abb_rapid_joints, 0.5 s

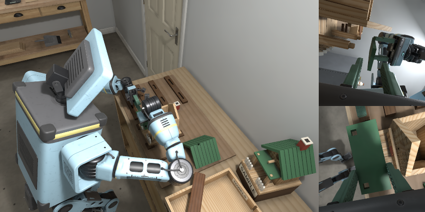R joints 98 49 -63 128 -90 88 4, 404 -139 1023, 10 32 -94, 96 -28 0, 57. L joints 71 32 -57 94 -40 58 10, 445 -9 1012, -28 -96 0, 0 0 100, 36. Torso joints 436. Base. Camera -25 -730 1923, 45 52 -73, 75 -66 0
T_ROB_R: MoveAbsJ [98.5,48.6,-63.3,128.0,-89.8,88.4,3.5], vmax, fine, tool0;
T_ROB_R: g_MoveTo 56.7;
T_ROB_L: MoveAbsJ [71.0,31.8,-56.9,94.0,-40.0,57.8,9.9], vmax, fine, tool0;
T_ROB_L: g_MoveTo 36.0;
Set_torso [436.2];
Set_base [0.0,0.0,0.0];

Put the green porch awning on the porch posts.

T_ROB_R: MoveAbsJ [98.8,47.8,-63.3,127.1,-89.9,88.5,3.5], vmax, fine, tool0;
T_ROB_R: g_MoveTo 46.8;
T_ROB_L: MoveAbsJ [71.1,30.9,-57.3,94.2,-40.6,56.7,10.2], vmax, fine, tool0;
